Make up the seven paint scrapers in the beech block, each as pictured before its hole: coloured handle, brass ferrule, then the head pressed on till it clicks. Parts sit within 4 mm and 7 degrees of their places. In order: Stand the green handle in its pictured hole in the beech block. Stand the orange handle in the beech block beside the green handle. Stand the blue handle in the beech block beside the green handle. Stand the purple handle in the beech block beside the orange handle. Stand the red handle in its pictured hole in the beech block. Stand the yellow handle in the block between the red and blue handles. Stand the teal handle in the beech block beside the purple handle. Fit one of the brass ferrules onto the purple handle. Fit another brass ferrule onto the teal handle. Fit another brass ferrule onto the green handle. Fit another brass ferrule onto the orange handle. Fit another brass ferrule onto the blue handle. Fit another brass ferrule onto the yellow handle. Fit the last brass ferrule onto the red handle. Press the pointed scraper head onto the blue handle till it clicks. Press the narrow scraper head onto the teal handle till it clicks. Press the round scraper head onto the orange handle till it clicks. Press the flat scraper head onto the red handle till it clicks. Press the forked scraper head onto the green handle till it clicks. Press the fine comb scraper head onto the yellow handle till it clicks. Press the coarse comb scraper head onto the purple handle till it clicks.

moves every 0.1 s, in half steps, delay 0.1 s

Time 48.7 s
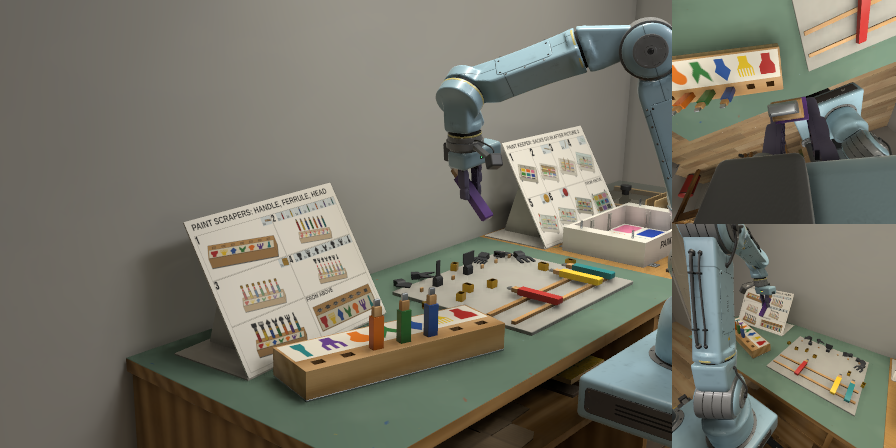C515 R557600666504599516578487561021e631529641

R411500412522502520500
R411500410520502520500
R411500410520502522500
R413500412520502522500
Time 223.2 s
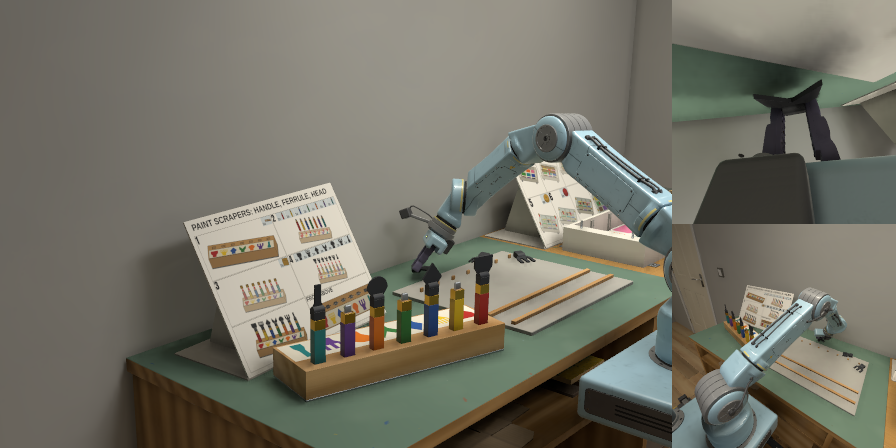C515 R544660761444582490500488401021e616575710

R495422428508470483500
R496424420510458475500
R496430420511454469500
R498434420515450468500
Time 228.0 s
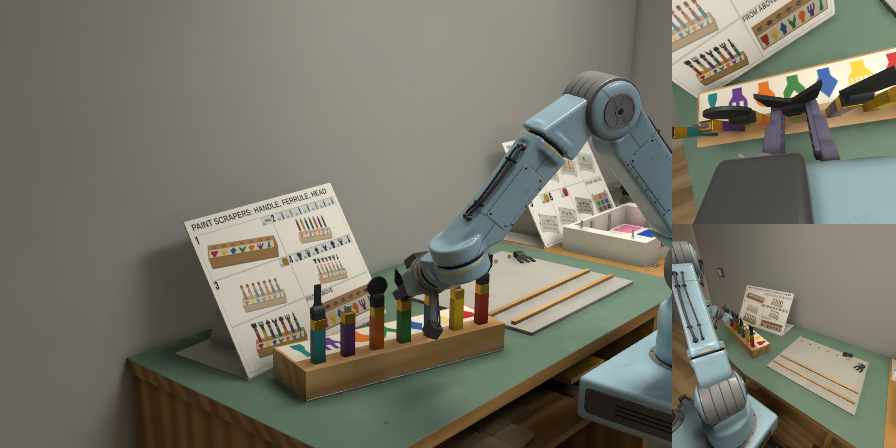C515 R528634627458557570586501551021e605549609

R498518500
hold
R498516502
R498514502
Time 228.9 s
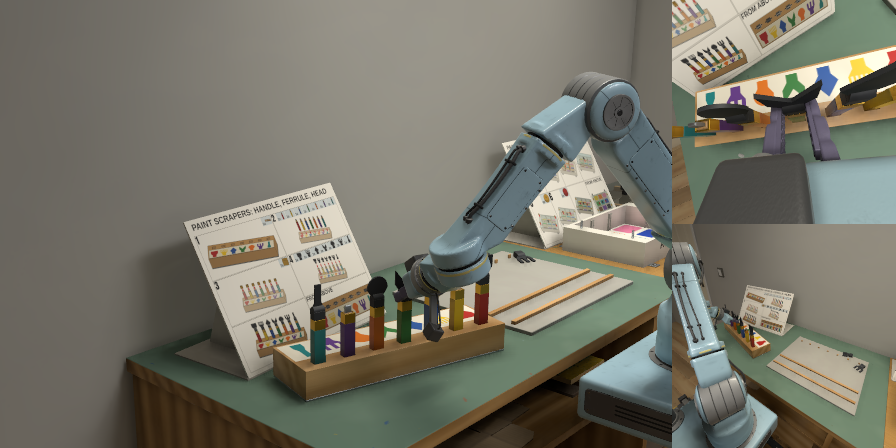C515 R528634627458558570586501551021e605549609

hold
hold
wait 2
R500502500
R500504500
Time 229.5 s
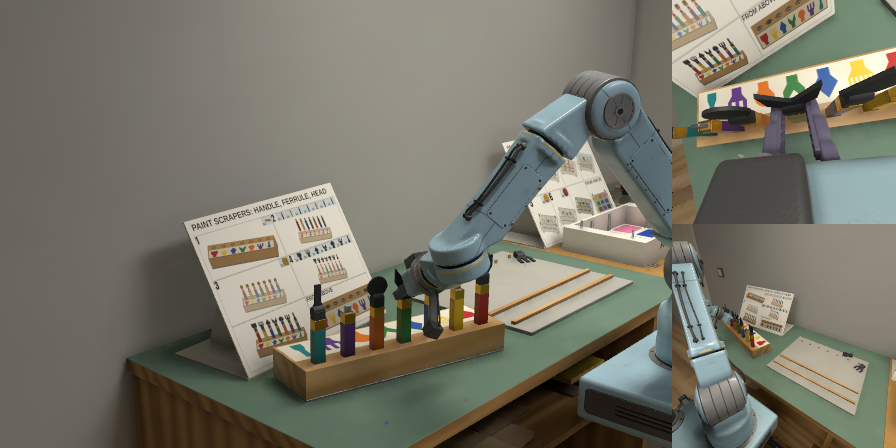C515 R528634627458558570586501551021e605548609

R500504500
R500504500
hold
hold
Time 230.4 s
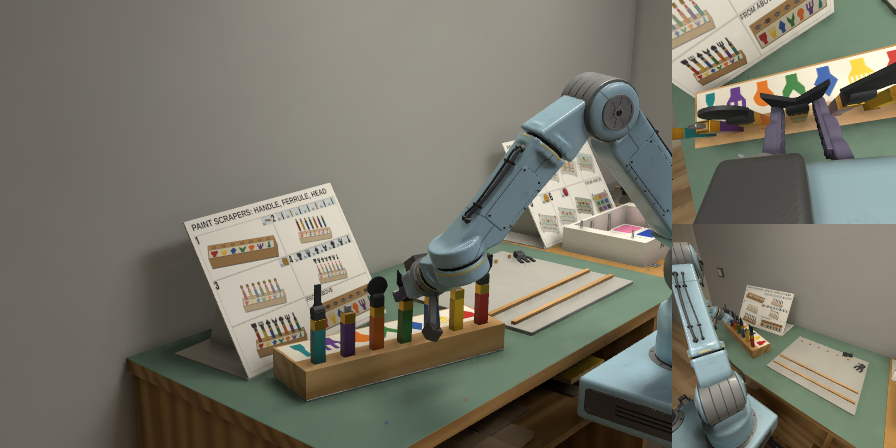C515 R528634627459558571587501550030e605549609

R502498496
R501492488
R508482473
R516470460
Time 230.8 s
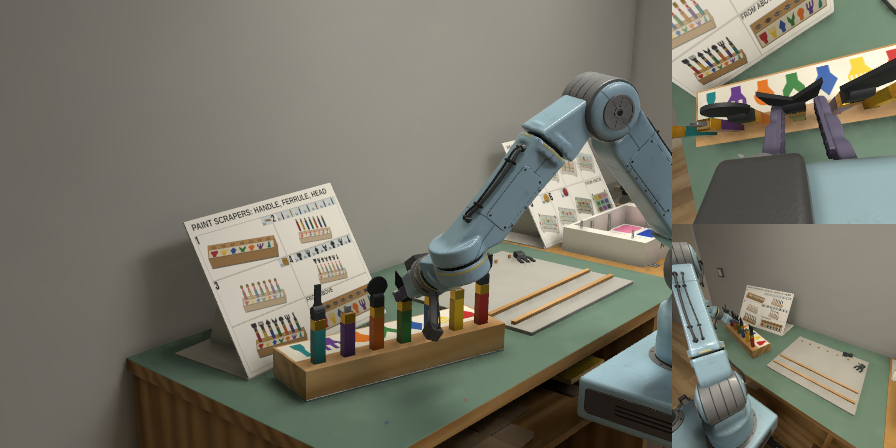C515 R528633625459558570587501550030e606548608

R525460449
R529454443
R530452459500498498500
R531450491502498496500
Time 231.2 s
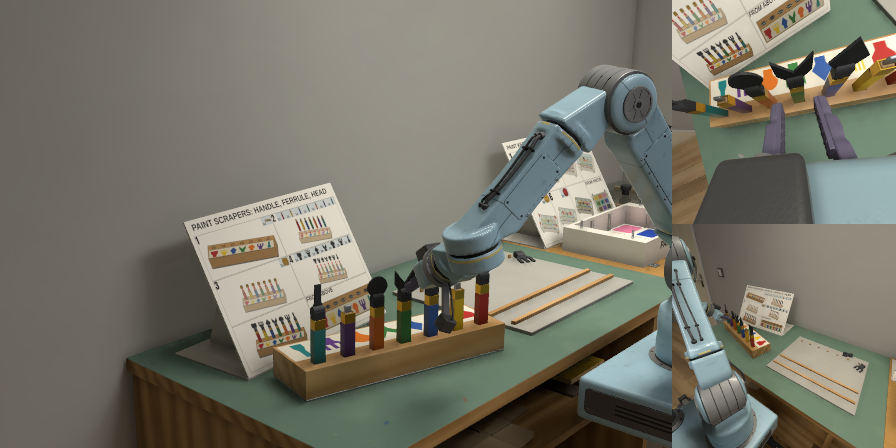C515 R533624614459558570586501550030e613544606

R534448537505496489500
R532452581506492479500
R532456607509490471500
R533458615513486463500
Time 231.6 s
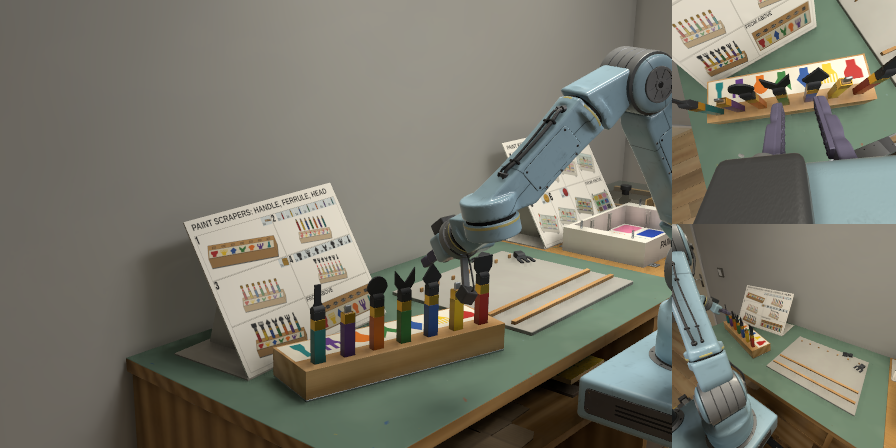C515 R541613625462560570583490554030e623536616

R535464615512484457500
R533470615510482455500
R533476615510482455500
R535482617508482455500
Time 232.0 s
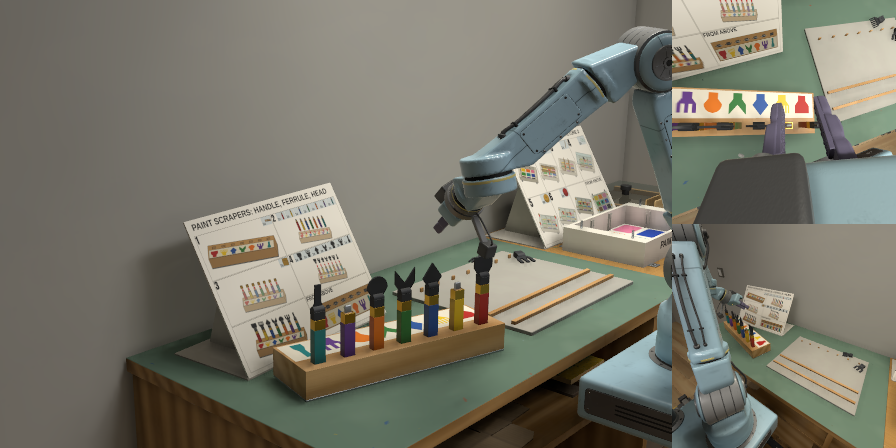C515 R548606651473565571567460562030e631530628

R535492619506480455500
R538498621506480455500
R535502619504480455500
R535506619502478456500
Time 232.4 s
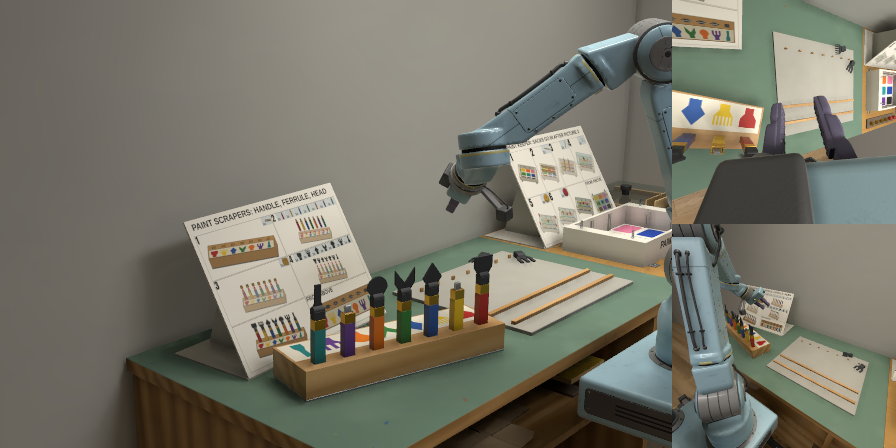C515 R557604677485569571540438568030e634529636

R536508621502478456500
R538506621500478456500
R535506619498478456500
R535508617498478456500
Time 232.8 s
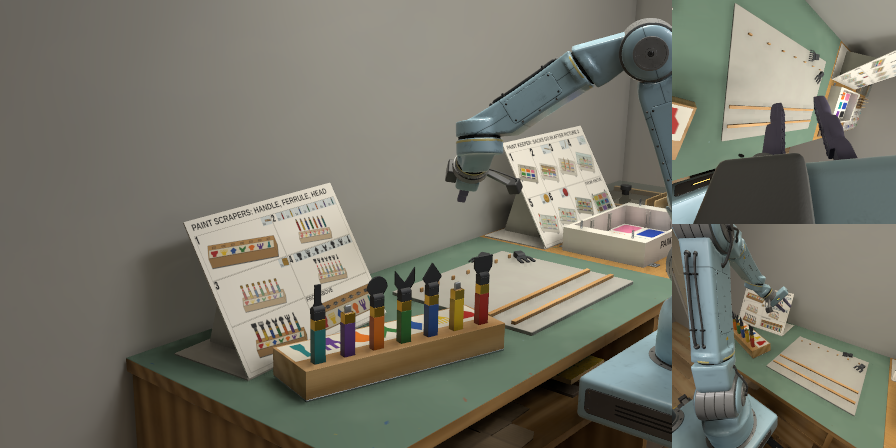C515 R565606703497572569506431572030e632530643

R535512619496476456500
R535520617494476456500
R537532617492476457500
R532544609492476459500
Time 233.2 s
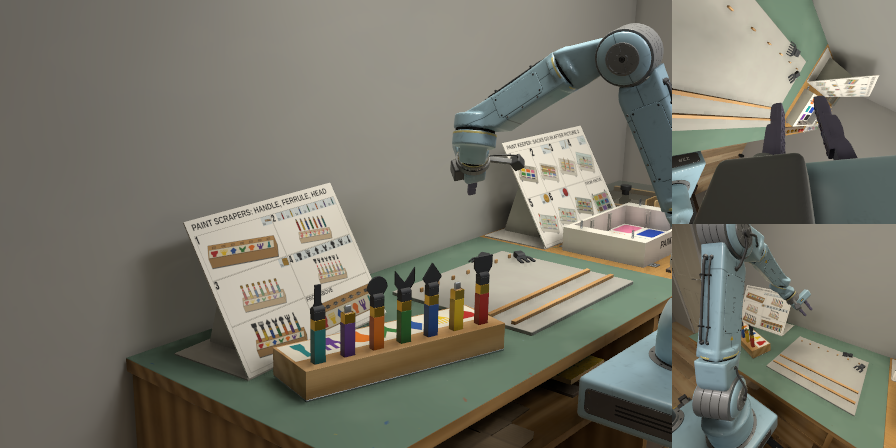C515 R573610729510574567470438573030e624534655

R532554603490476459500
R530566600488476457500
R527578594488476459500
R526584586486476461500
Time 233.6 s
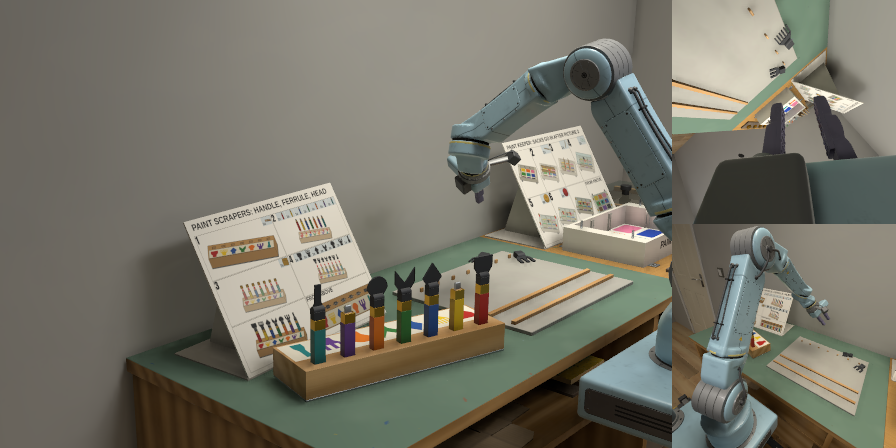C515 R581622752523574563441459569030e614544671

R526588582484476461500
R526594582484476461500
R523592578485480467500
R521588574488484475500
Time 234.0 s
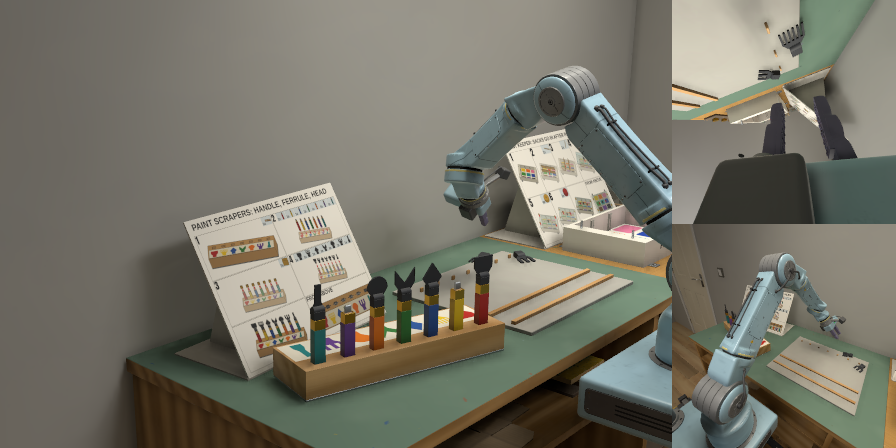C515 R587642771534573559422487561030e607560688

R520578566492490483500
R517564555497494492500
R514548539
R510532525
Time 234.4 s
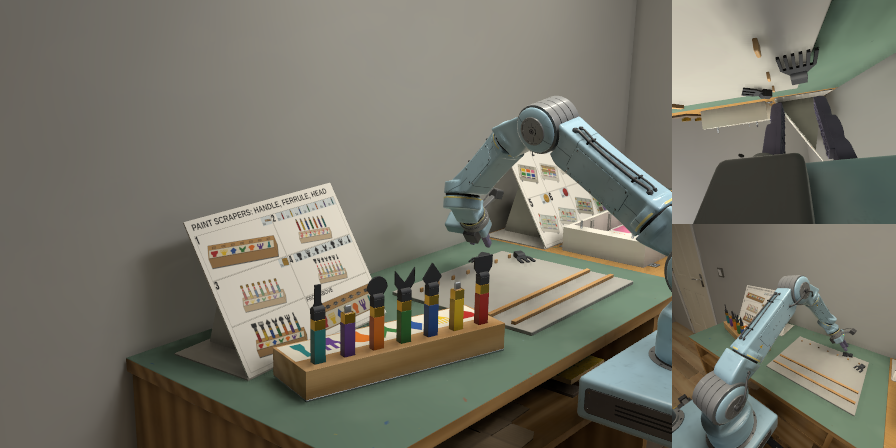C515 R591657784538573557417499556030e605573699

R507516513
R503506506
hold
hold
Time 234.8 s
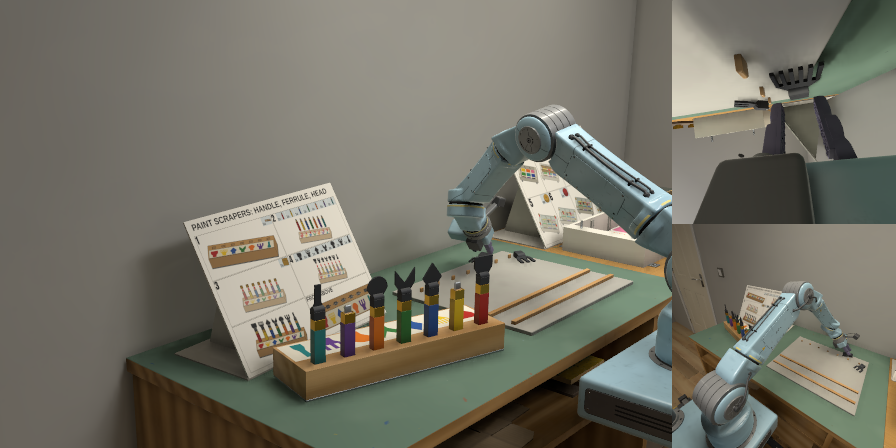C515 R593661787537573558417498556030e605575701

hold
hold
R501510506498502498500
R503520514
R505520516
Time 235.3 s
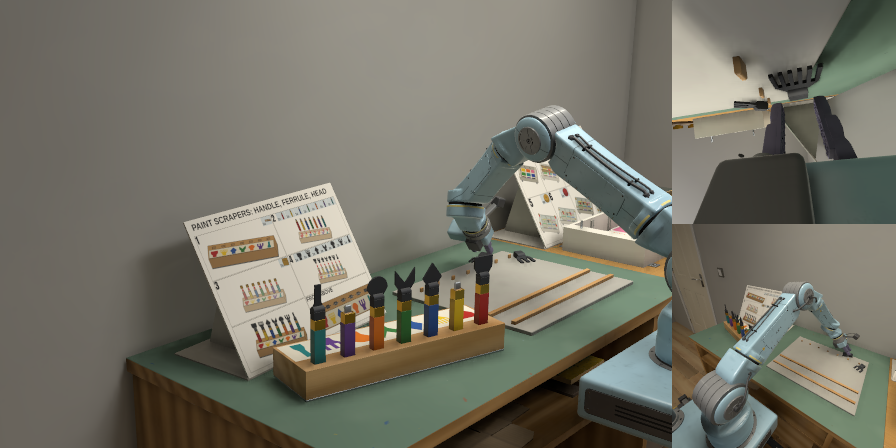C515 R593662788538573557417500556030e605577703

R505514512
R503508508
R500504504
hold
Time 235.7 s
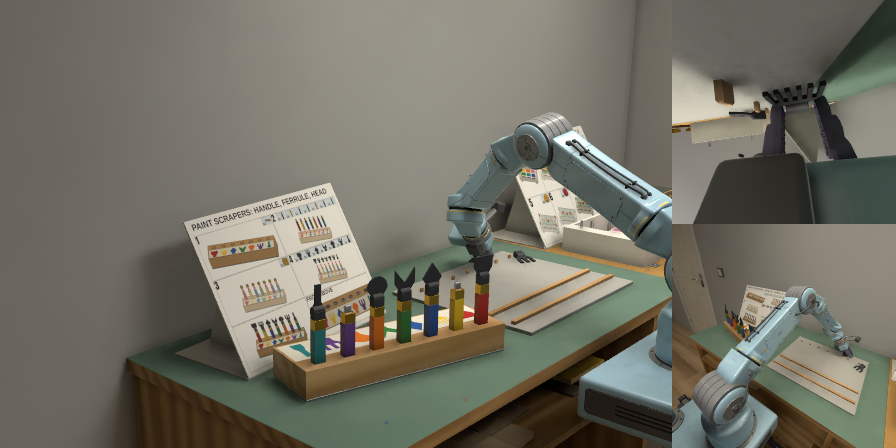C515 R594665790538573557417500556030e605579704

R500500500
hold
hold
R500500500500500500470
hold
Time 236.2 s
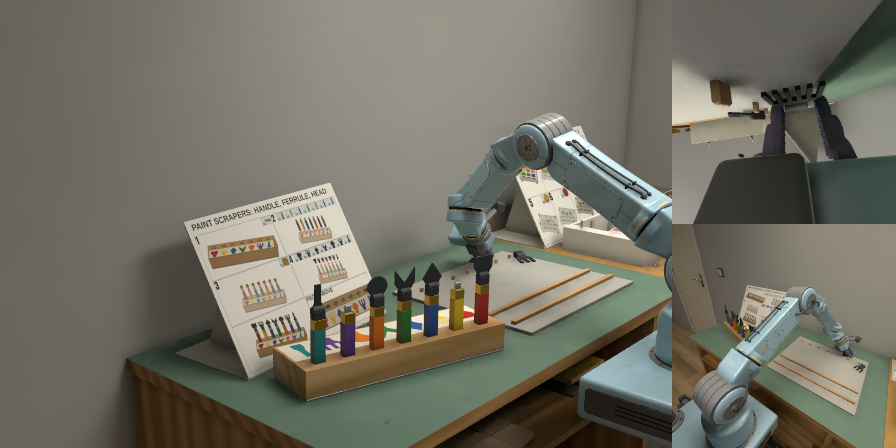C515 R594665790538573557417500556027e605579704

hold
hold
hold
hold
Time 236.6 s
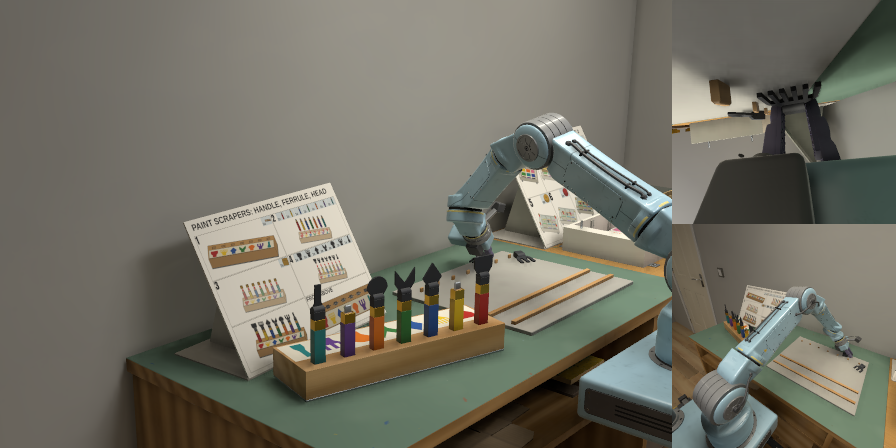C515 R594665790538573557417500556021e605579704

R500490498
R500470498
R497450486502502502500
R491436467504504504500
R485424443513510507500
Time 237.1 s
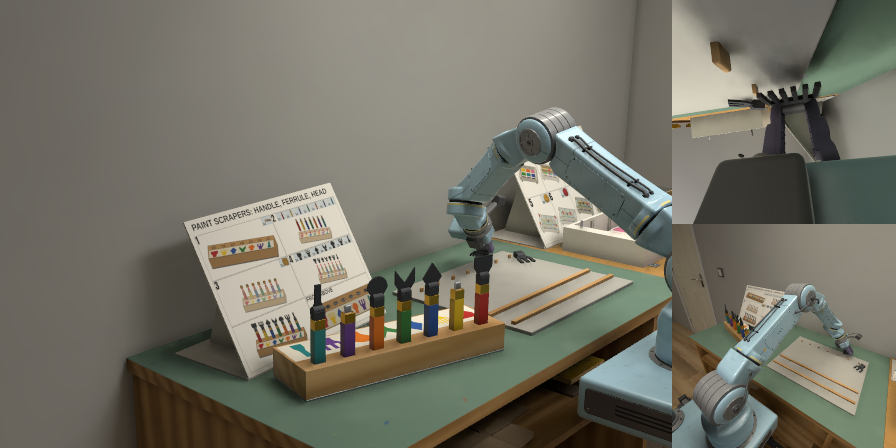C515 R593657788538573557418498557021e606571700

R483416425525518514500
R480414416536526521500
R480414412538534524500
R479420408537538529500
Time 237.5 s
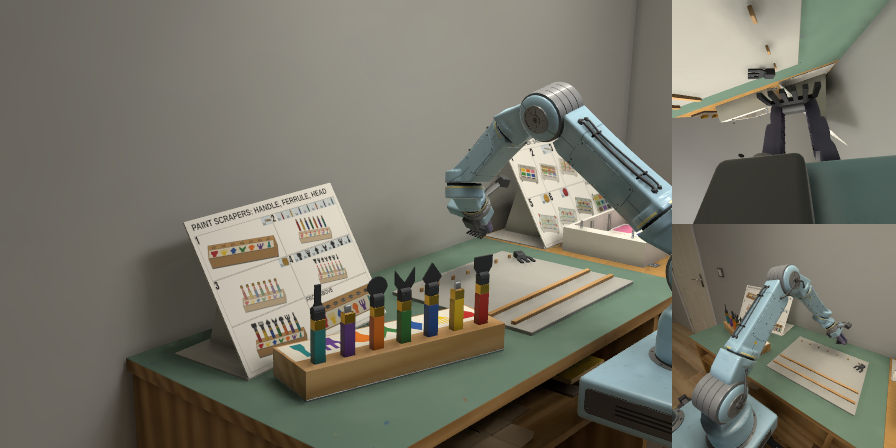C515 R589639771539565566429475566021e603557679

R479426402535538533500
R476436394532538537500
R473446388526536540500
R473456384522536544500
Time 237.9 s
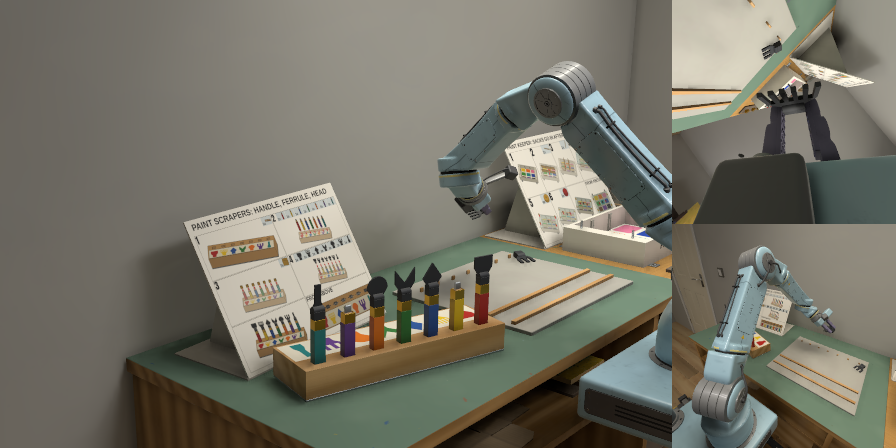C515 R584624749541559570460443572021e605547659

R472466378519534548500
R470478378515530551500
R468484378511528553500
R467486381509524555500
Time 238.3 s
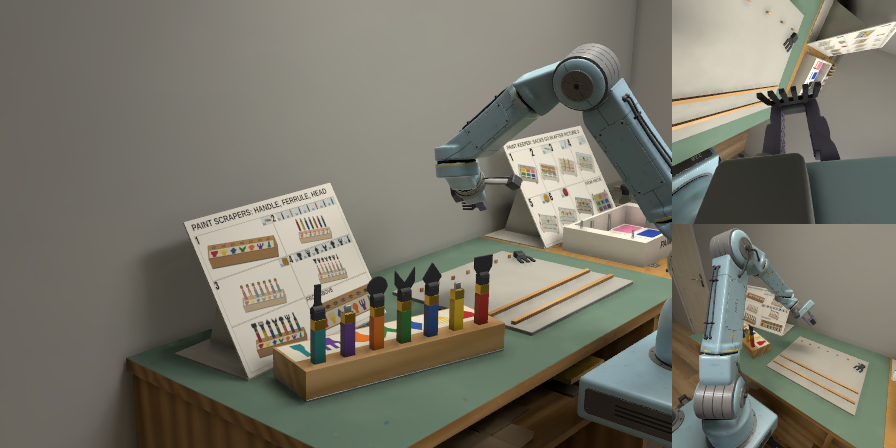C515 R577617723535564569501426568021e613538644

R467486381507520558500
R467486383503516558500
R467488387502514560500
R465492389502512562500
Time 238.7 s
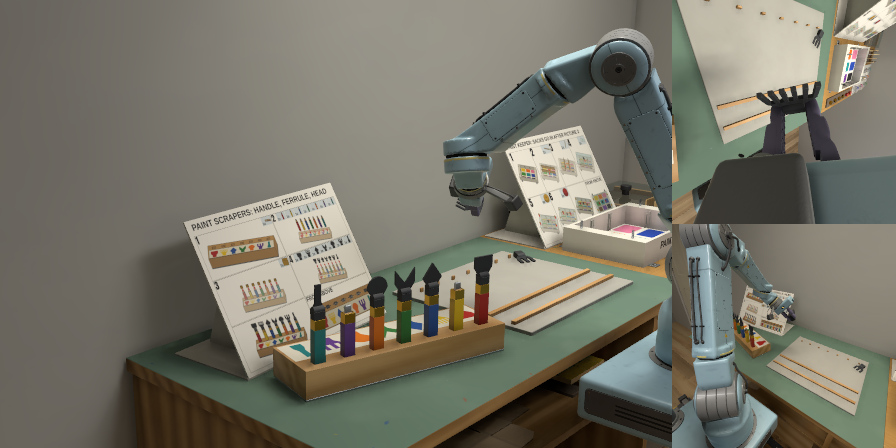C515 R570614698515571568542433561021e626532635

R466496391502508562500
R468500397500506558500
R471504404497506557500
R471506410497506555500
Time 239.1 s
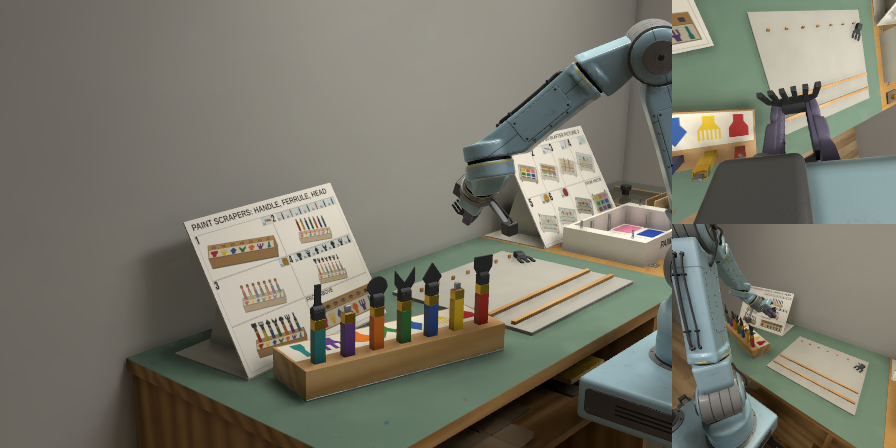C515 R563613675486571569571458557021e635529630

R474510412499506552500
R476512412499506550500
R476518412498506542500
R475524410497504534500
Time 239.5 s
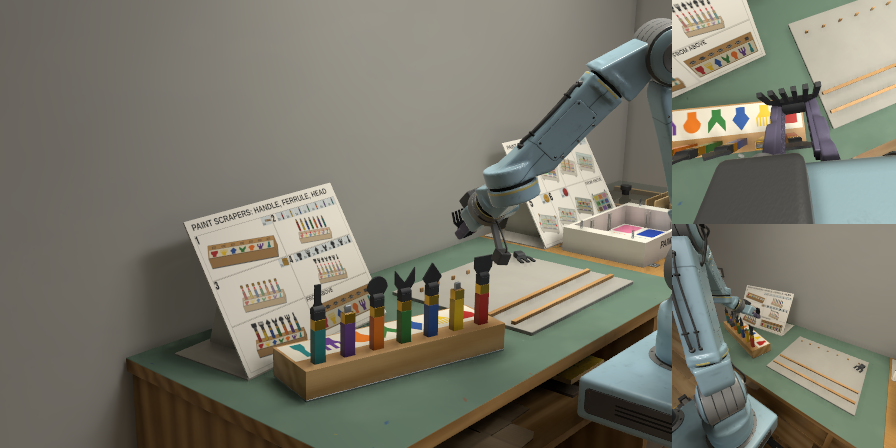C515 R557616655463562570584489554021e634530623

R481536431498502520500
R490552461499502508500
R496552484
R500536496500500500500
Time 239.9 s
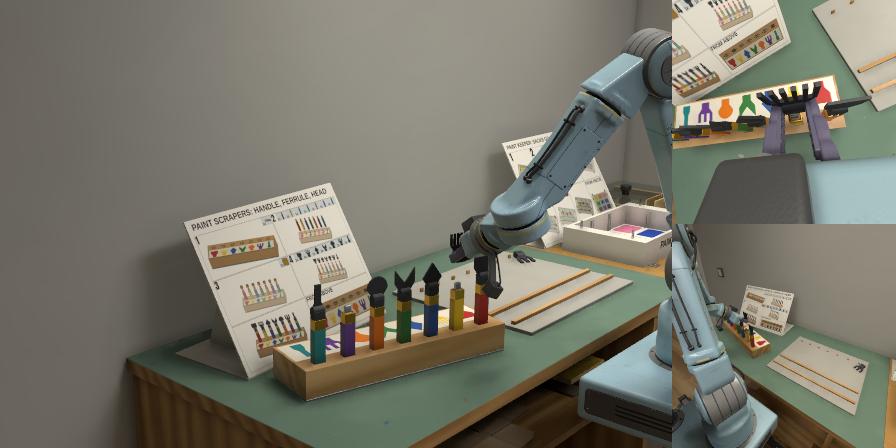C515 R553625642457557570586500552021e626534614

R502520500
R500508500
R500502500
hold
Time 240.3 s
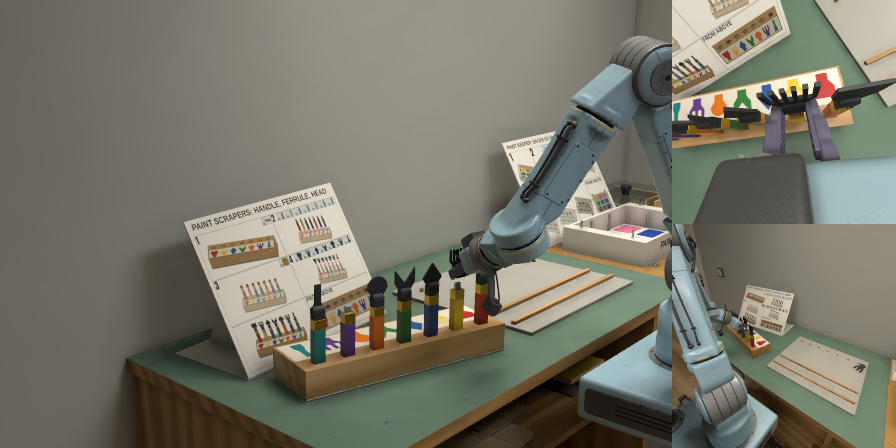C515 R553629642457557570585500552021e624535613

hold
R498508500
R498514500498498500500
R498516500e493506489
R500514502
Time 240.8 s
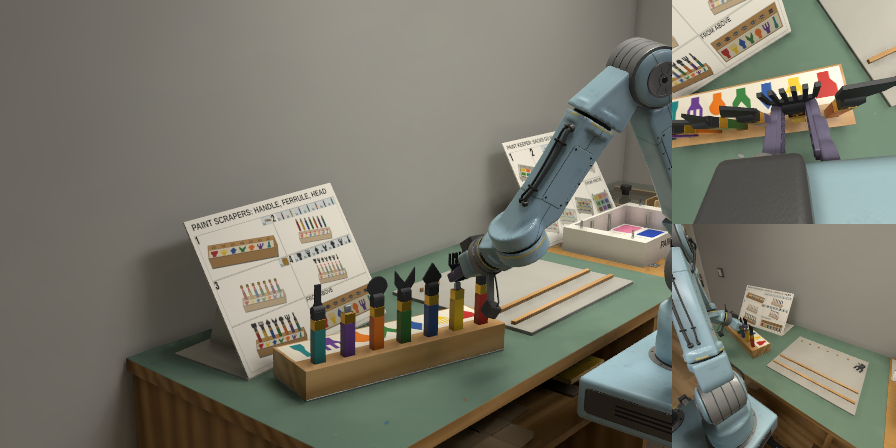C515 R553631642456558569585501553021e623536612

R500512500
R500510500
hold
R500504500
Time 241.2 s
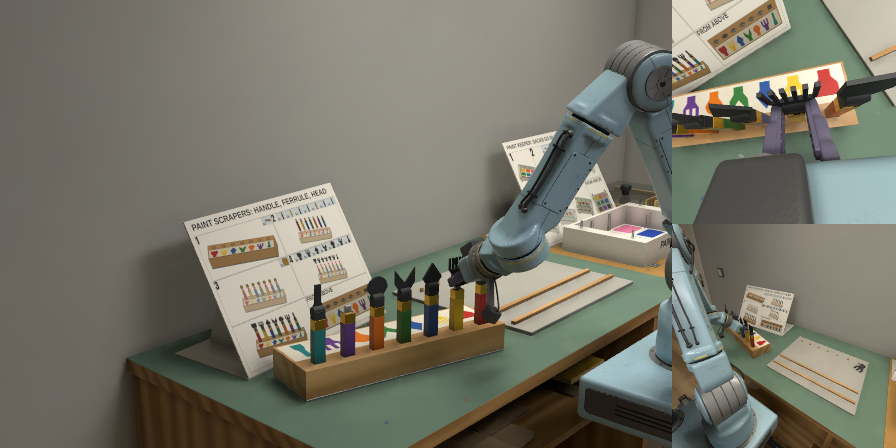C515 R553633642456557569585501553021e622537611

hold
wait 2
R500508500
R498512500
R498516500
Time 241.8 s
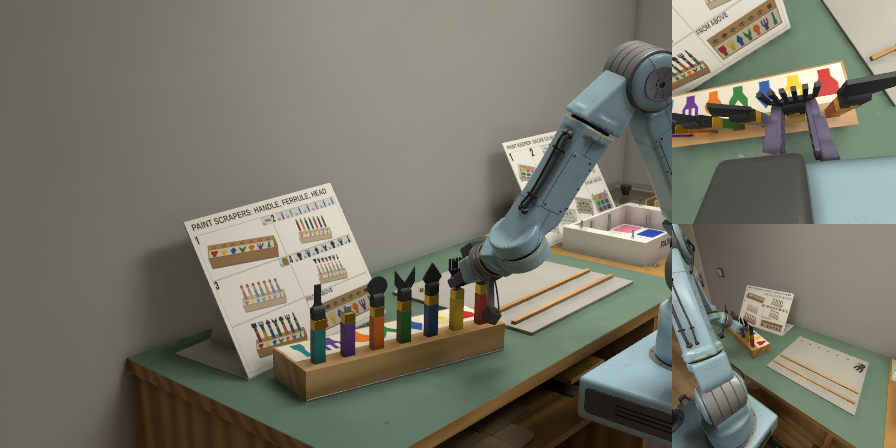C515 R553634642456557569585501553021e621538611

R500518500
R500516502
hold
R498516502
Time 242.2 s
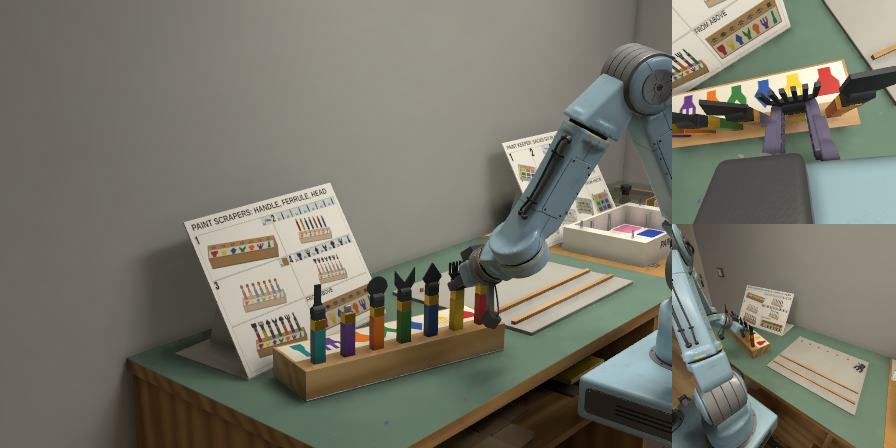C515 R553635642456556570585501553021e620538610

R498514500
R498508500
R500500500
R500496500
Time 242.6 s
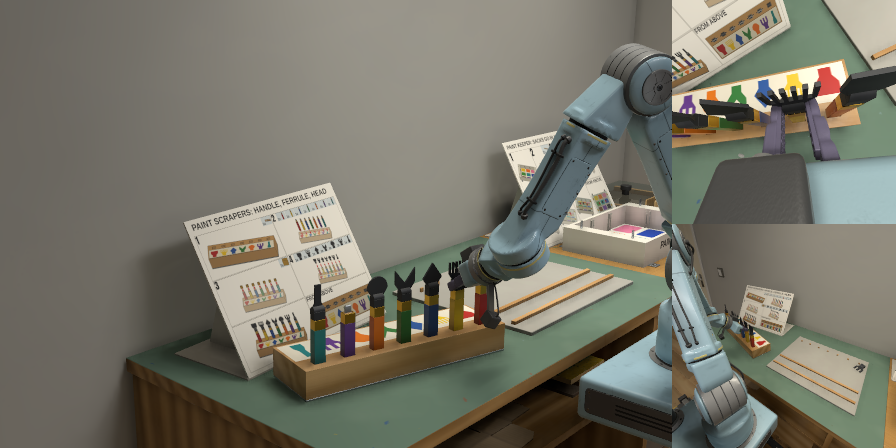C515 R553635642456557569585501553021e621538610

R500494500
R498494500
R500496500
R500498500
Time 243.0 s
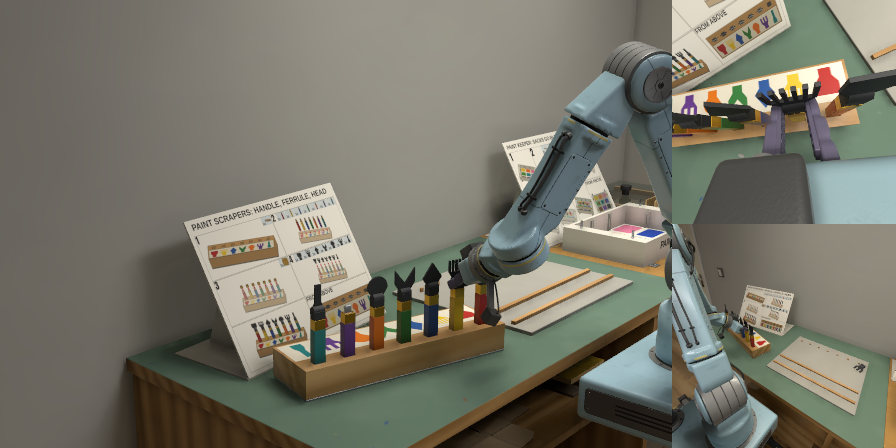C515 R553634642457558569585501553021e621538611

R500498500
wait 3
R500502500
R500504500
R500506500
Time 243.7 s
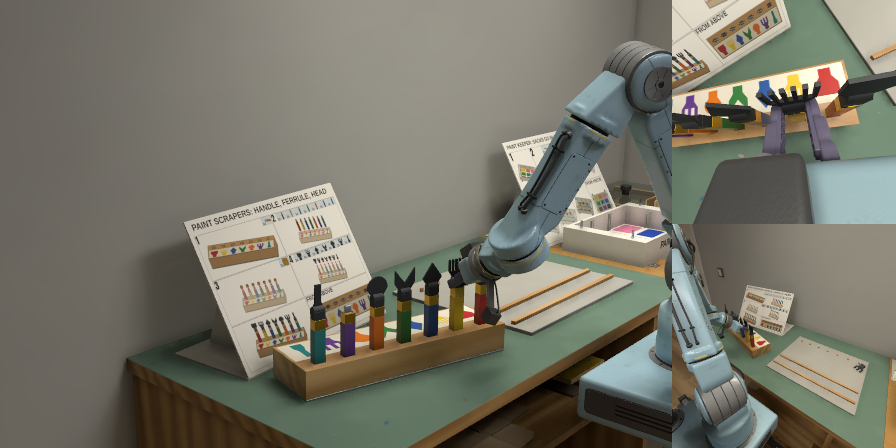C515 R553634642456558569585501553021e621538611

hold
R500502500
hold
hold
R500500500500500500510
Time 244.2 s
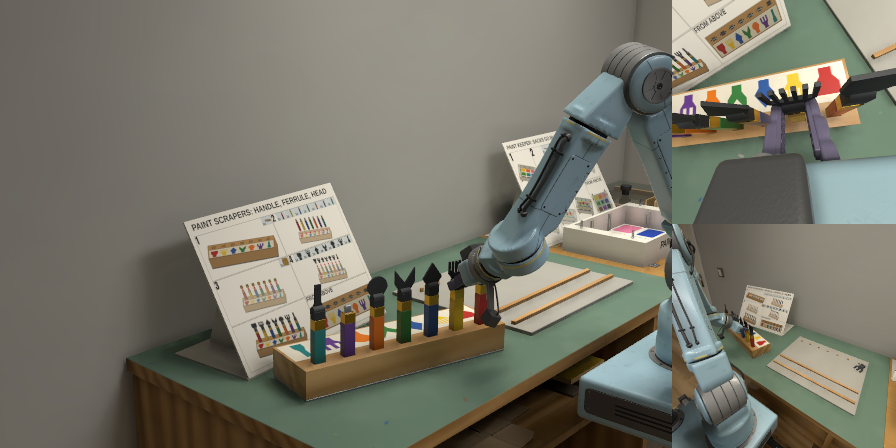C515 R553634642456558569585501553021e621538611

R500500500500500500509
hold
hold
R500500498
R501494492
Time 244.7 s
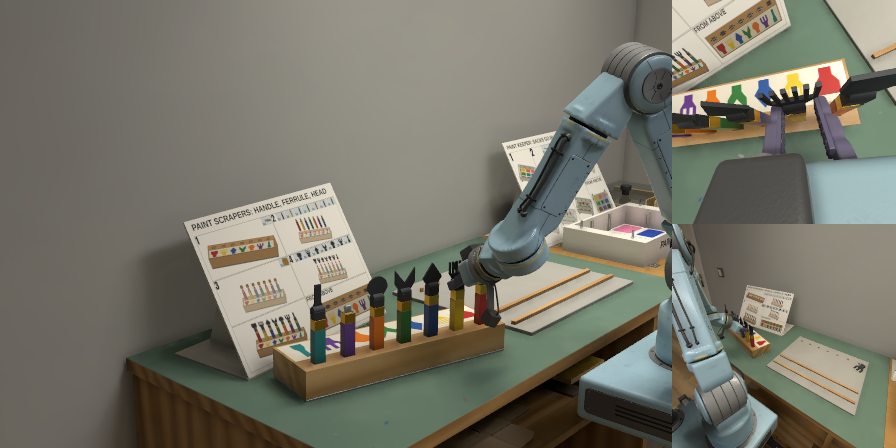C515 R553634642456558569585501553030e621538611

R506488483
R524476476
R544470478500504498500
R573478507493514493500
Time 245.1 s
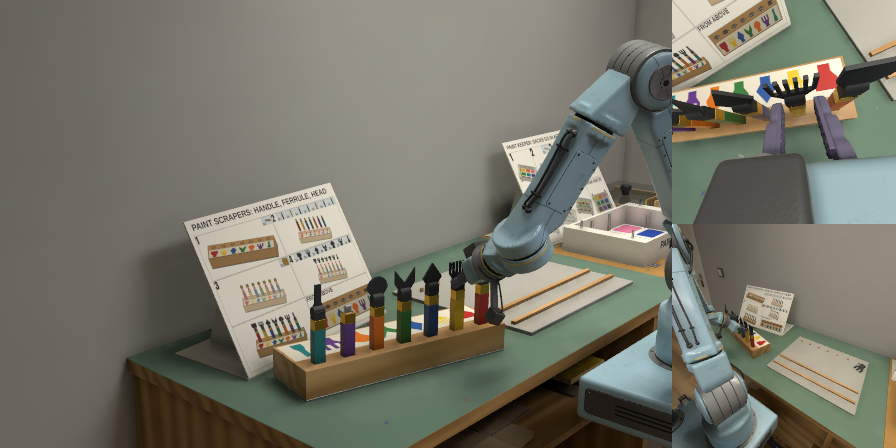C515 R556631638457558569585501553030e627535612

R592490537487528489500
R595496551480540484500
R585502548476546480500
R577504549470550479500
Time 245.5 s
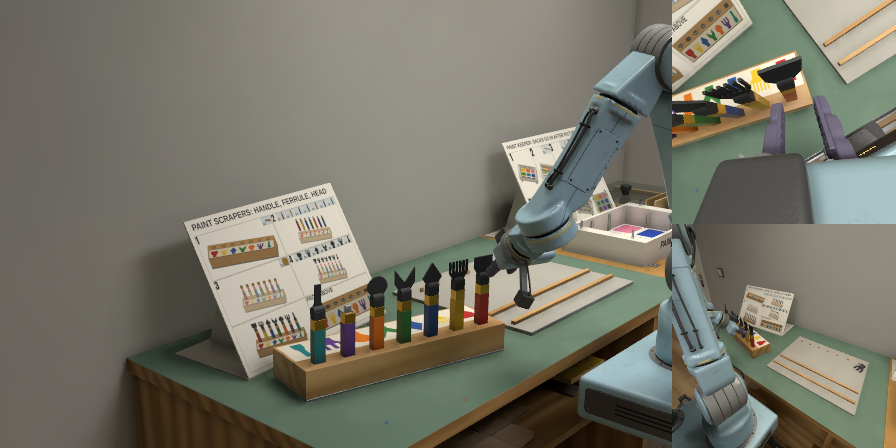C515 R575628645478569569595497532030e636529622

R569506552468550481500
R560508557464548485500
R554510559463548489500
R546510564461548496500
